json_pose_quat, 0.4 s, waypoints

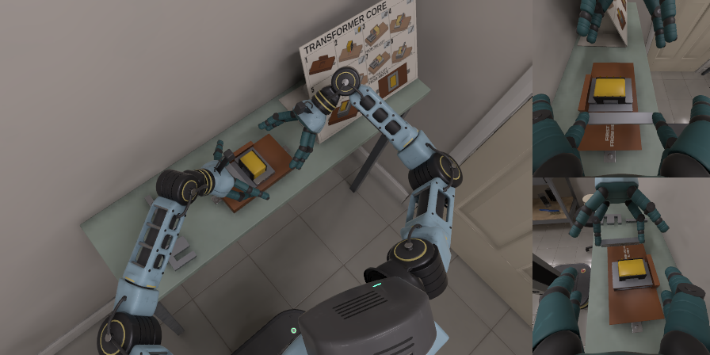R 493 -273 138, 7 76 -64, 100 -8 0, 112, tips 19 -66 131, 19 66 131, -19 66 131, -19 -66 131. L 501 -152 110, -1 -76 -65, -100 1 1, 112, tips 19 92 115, 19 -92 115, -19 -54 133, -19 53 134. Base. Camera 141 153 1075, 29 -32 -90, -64 -77 7
{"right": {"position": [0.493, -0.273, 0.138], "rotation": [0.285, -0.667, -0.613, -0.312], "gripper": 0.112, "thumb": [0.019, -0.066, 0.131], "index": [0.019, 0.066, 0.131], "middle": [-0.019, 0.066, 0.131], "ring": [-0.019, -0.066, 0.131]}, "left": {"position": [0.501, -0.152, 0.110], "rotation": [0.300, 0.641, -0.643, 0.293], "gripper": 0.112, "thumb": [0.019, 0.092, 0.115], "index": [0.019, -0.092, 0.115], "middle": [-0.019, -0.054, 0.133], "ring": [-0.019, 0.053, 0.134]}, "base": [0.000, 0.000, 0.000]}

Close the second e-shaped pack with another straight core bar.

{"right": {"position": [0.492, -0.273, 0.138], "ring": [-0.019, -0.065, 0.131]}, "left": {"position": [0.501, -0.179, 0.100], "rotation": [0.297, 0.643, -0.639, 0.299], "gripper": 0.111, "middle": [-0.019, -0.038, 0.135], "ring": [-0.019, 0.036, 0.135]}}
